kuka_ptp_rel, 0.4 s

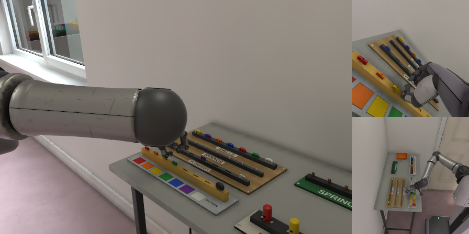R joints 88 52 71 124 32 69 -89, 481 -96 821, 10 0 -99, 99 -4 10, 4, tips 15 27 91, 15 52 92, 5 36 62, -8 34 56. Torso joints 718. Base. Camera 8 -771 1265, 54 75 -38, 80 -60 -5

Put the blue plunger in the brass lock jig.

PTP_REL {A1 -1.46, A2 -15.34, A3 3.17, A4 -14.29, A5 3.90, A6 0.96, A7 -0.08}
GRIP(4.1)
